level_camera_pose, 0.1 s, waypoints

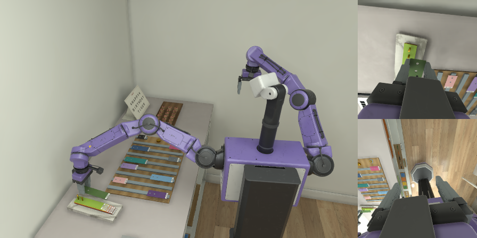R 385 729 1431, 0 100 0, 100 0 -9, 94. L -443 1055 1030, -6 100 2, 31 0 95, 39. Base. Camera 1998, 1 54 84, 100 -1 0
R596682608500600500600500491094 L389764508494600502531500595039 B500500500

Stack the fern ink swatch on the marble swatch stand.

L383767502492600502531500595033
